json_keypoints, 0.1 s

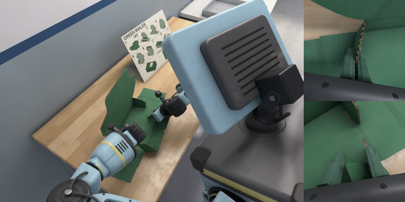R 529 -96 24, 62 1 -78, 2 -100 1, 40. L 527 135 38, 48 1 -88, 1 -100 0, 2. Base. Camera 134 380 834, 42 -51 -75, -77 -64 0
{"right": {"points": [454.7, -96.9, 118.0, 528.8, -66.1, 23.9, 530.0, -125.9, 24.2]}, "left": {"points": [469.4, 134.6, 143.0, 526.9, 124.4, 37.7, 526.6, 146.6, 37.7]}, "base": [0.0, 0.0, 0.000]}

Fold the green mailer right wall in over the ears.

{"right": {"points": [453.8, -99.7, 117.9, 528.0, -67.7, 24.3, 529.6, -127.5, 24.2]}, "left": {"points": [469.3, 135.0, 142.8, 527.3, 125.2, 37.7, 527.0, 145.5, 37.7]}, "base": [0.1, -0.2, 0.000]}
